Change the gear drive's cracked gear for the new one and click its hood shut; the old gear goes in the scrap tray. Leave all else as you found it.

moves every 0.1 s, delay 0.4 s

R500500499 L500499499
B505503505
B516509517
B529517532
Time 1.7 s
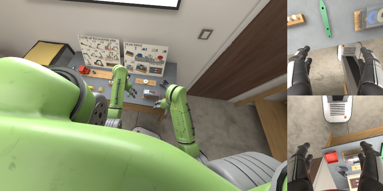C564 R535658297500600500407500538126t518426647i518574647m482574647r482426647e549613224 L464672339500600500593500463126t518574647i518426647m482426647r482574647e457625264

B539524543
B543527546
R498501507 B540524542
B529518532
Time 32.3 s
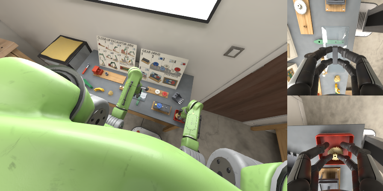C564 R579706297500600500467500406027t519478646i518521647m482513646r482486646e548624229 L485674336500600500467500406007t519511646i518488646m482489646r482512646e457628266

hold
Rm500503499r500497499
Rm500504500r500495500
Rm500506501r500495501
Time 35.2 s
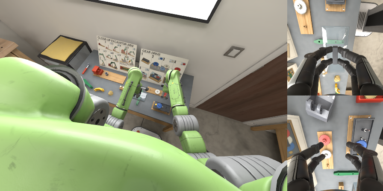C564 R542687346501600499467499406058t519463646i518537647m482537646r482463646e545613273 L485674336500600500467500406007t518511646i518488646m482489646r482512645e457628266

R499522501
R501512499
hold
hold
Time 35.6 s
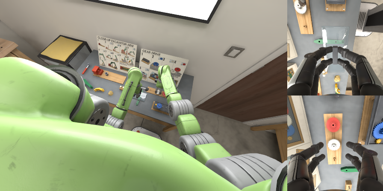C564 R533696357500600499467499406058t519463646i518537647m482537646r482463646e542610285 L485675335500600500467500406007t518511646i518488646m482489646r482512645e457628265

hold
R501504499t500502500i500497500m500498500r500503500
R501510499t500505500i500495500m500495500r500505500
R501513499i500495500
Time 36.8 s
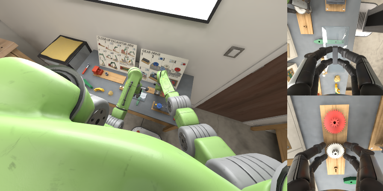C564 R533708358500600500467500406042t519471646i518529647m482529646r482472646e541611288 L485675336500600500467500406007t518511646i518488646m482489646r482512645e457628265

Rt500504500i500495500m500501500r500499500
Rt500504500i500500499
Rt500504500i500501500
Rt500501499i500495498m500495499r500505498
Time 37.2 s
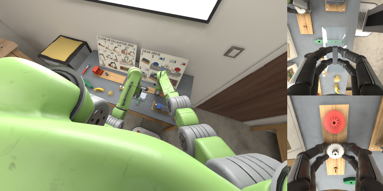C564 R533708358500600500467500406031t519476646i518523647m482526646r482475647e541611288 L485675336500600500467500406007t518511646i518488646m482489646r482512645e457628266

Rt500503499i500488497m500489498r500510498
R500495499t500507497i500484495m500484496r500514496
R500487499t499505499i500491498m500491498r500509498
R501476496i500493498
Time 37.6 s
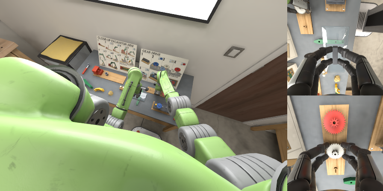C564 R533708358500600500467500406027t519480646i518523647m482527646r482474647e541611288 L485675336500600500467500406007t518511646i518488646m482489646r482512645e457628266

R502466491i500492498m500492498r500510498
R505466479t500506498i500491497m500491497r500512497
R507471465t500508497i500489496m500489497r500513496
R509479454r500514496
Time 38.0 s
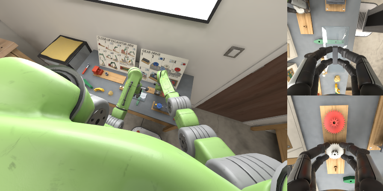C564 R533704357500600500467500406023t519480646i518519646m482524646r482475646e542612285 L485675336500600500467500406007t518511646i518488646m482489646r482512645e457628265

R510486448
R511491446
R511493446m500488496
R510496451
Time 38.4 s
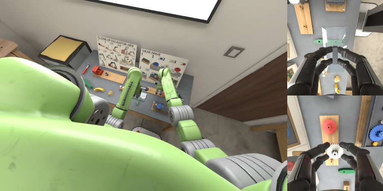C564 R535691347500600501467501406023t519480646i518519646m482524646r482475646e544616268 L485675336500600500467500406007t518511646i518488646m482489646r482512645e457628265

R508502459
R505510472
R502516486
R501515496t500506498i500491497m500491498r500511497
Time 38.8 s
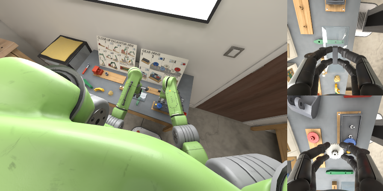C564 R539687326500600502467501406023t519480646i518519646m482523646r482476646e547619246 L485675336500600500467500406007t518511646i518488646m482489646r482512645e457628266

R500507499t500504499i500493498m500493498r500509498
hold
hold
hold
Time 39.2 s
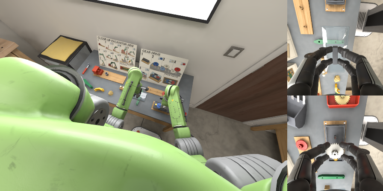C564 R541692317500600501467500406023t519480646i518519646m482523646r482476646e547621240 L485674336500600500467500406007t518511646i518488646m482489646r482512645e457628267

hold
R500501499
R500502499
R500503499
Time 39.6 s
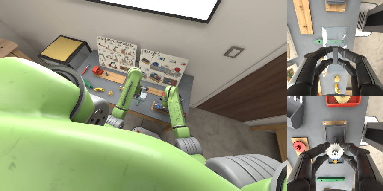C564 R541693316500600500467500406023t519480646i518519646m482524646r482475647e547621240 L485675336500600500467500406007t518511646i518488646m482489646r482512645e457628266

R499504499
R499504499
R500504499
hold
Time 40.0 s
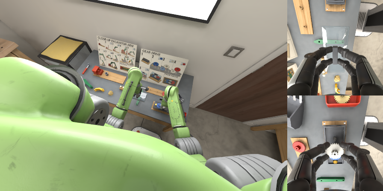C564 R541693317500600500467500406023t519480646i518519646m482524646r482475647e547621240 L485675336500600500467500406007t518511646i518488646m482489646r482512645e457628266

R500501499
hold
hold
R500503499
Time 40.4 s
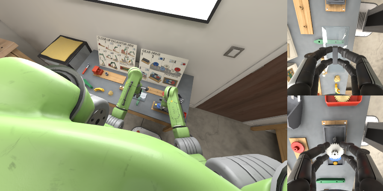C564 R541695317500600500467500406023t519480646i518519646m482524646r482475647e547622240 L485675336500600500467500406007t518511646i518488646m482489646r482512645e457628266

R500506499
R500508499
R500507499
R500504499
hold
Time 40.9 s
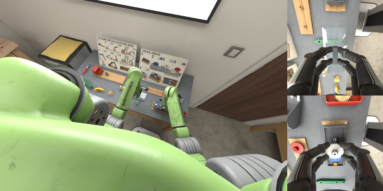C564 R541696317500600500467500406023t519480646i518519646m482524646r482475647e547622240 L485675336500600500467500406007t518511646i518488646m482489646r482512645e457628266

hold
Rt500502499i500496499m500496499r500505499
Rt500500499i500499500m500499500r500501500
R500499499t500499500i500501500m500501500r500499500
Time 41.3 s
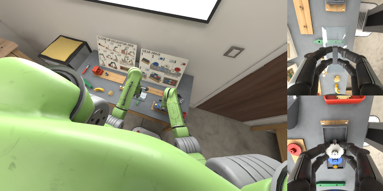C564 R541699317500600500467500406023t519480646i518519646m482524646r482475647e547623241 L485675336500600500467500406007t518511646i518488646m482489646r482512645e457628266

Rt500498500i500501500m500502500r500498500
Rt500498501i500502500m500502500r500498500
R500499499t500497500i500503500m500503500r500497500
R500498499t500491500i500512500m500510500r500490500
R500496499t499487500i500517500m500517500r500484500 Lt501470482
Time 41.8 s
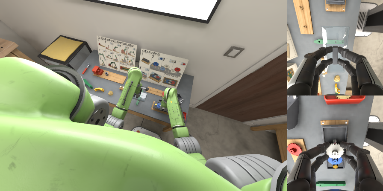C564 R541699317500600500467500406026t519479646i518521647m482525646r482474647e547623241 L485675336500600500467500406007t518511646i518488646m482489646r482512645e457628266

R500489499i500513500m500518500r500483500
R500481500t499494500i500507500m500506500r500494500
R502475508t500497500m500498500r500502500
R505475518m500495500r500505500
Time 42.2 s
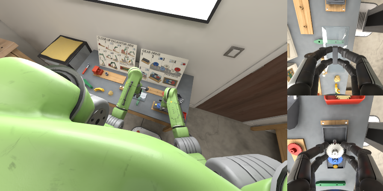C564 R541698317500600500467500406039t519472646i518527647m482530646r482469646e547623240 L485675336500600500467500406007t518511646i518488646m482489646r482512645e457628266

R509486535
R513500548m500498500
R515507553
R514509553e503485555 Le500501500
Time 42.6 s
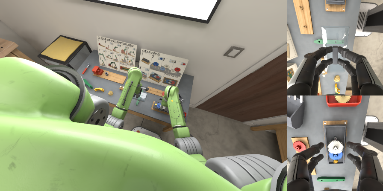C564 R542690319500600501467501406058t518464646i518537647m482540646r482460647e547620244 L485675336500600500467500406007t519511646i518488646m482489646r482512645e457628266

R512515546
R510520535
R506522520
R502520507
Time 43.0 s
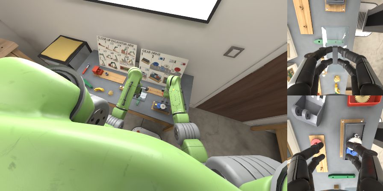C564 R547690339500600499467499406058t519463646i518537647m482537646r482463647e548616266 L485675336500600500467500406007t519511646i518488646m482489646r482512645e457628266

R500513500
hold
hold
R500500498
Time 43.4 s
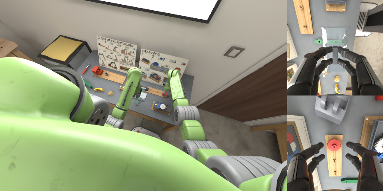C564 R551699351500600499467499405058t519463646i518537647m482537646r482463647e549614278 L485675335500600500467500406007t519511646i518488646m482489646r482512645e457628265

hold
R500501499t500502500i500497500m500497500r500503500
R500504499t500505500i500495500m500495500r500505500
R500509499i500495500r500505500
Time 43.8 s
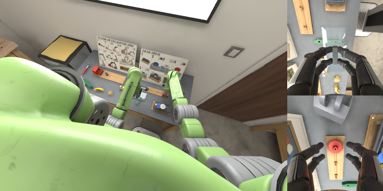C564 R551701352500600500467500406058t519463646i518537647m482537646r482463647e549615278 L485674336500600500467500406007t519511646i518488646m482489646r482512645e457628266

R500512498t500505500i500495500m500495500r500505500
R500512499t500505500i500495500m500495500r500505500
R500510499i500495500m500495500r500505500
R500506500t500505500i500495500m500495500r500505500
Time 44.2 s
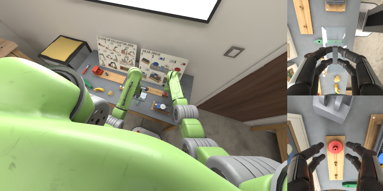C564 R550702352500600500467500405052t518466646i518534647m482534646r482466647e549615278 L485675336500600500467500406007t519511646i518488646m482489646r482512645e457628266

R500503498t500504500i500495500m500495500r500505500
Rt500504500i500495500m500495500r500505500
Rt500504500i500495500m500495500r500505500
Rt500504500i500495500m500495500r500505500
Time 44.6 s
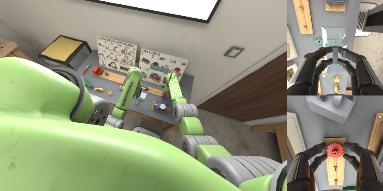C564 R550707352500600500467500406041t518471646i518529647m482529647r482471647e549616280 L485675336500600500467500406007t519511646i518488646m482489646r482512645e457628266

Rt500504500i500495500m500501500r500500499
Rt500501500i500498499m500498499r500502499
Rt500503499i500494498m500492498r500508498
Rt500507498i500489496m500486496r500513497
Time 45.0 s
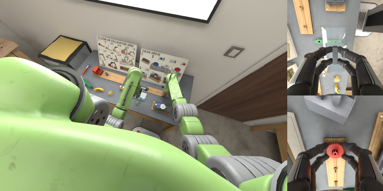C564 R550708352500600500467500406031t519476646i518523647m482525647r482476647e549616280 L485674336500600500467500406007t519511646i518488646m482489646r482512645e457628266

R500498499t500506498i500491497m500489497r500511497
R500490499
R500480498i500491498m500489497r500511497
R500469492t500505498
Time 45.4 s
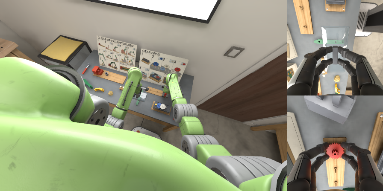C564 R550708351500600500467500406028t519478647i518522646m482524647r482476646e549616280 L485675336500600500467500406007t519511646i518488646m482489646r482512645e457628266

R500463484t500506498i500490497m500488496r500513496
R499467469t500508498i500489496m500486496r500514496
R498476454i500488496
R497484445r500515495
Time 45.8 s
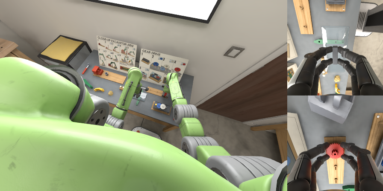C564 R550702351500600501467500406026t519479646i518521646m482523646r482477647e549615276 L485675336500600500467500406007t519511646i518488646m482489646r482512645e457628265

R497489443t499507497
R497493445
R498496451
R498505468
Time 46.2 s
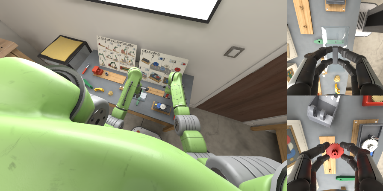C564 R550690337500600501467501406025t519479646i518520646m482523646r482477646e549618256 L485675336500600500467500406007t519511646i518488646m482489646r482512645e457628266

R499514484
R500511494
R500504497
hold
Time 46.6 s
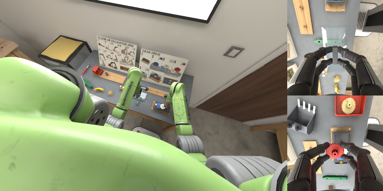C564 R549687317500600501467501406025t519479646i518520646m482523646r482477646e548619238 L485674336500600500467500406007t519511646i518488646m482489646r482512645e457628267

hold
hold
hold
R500501499
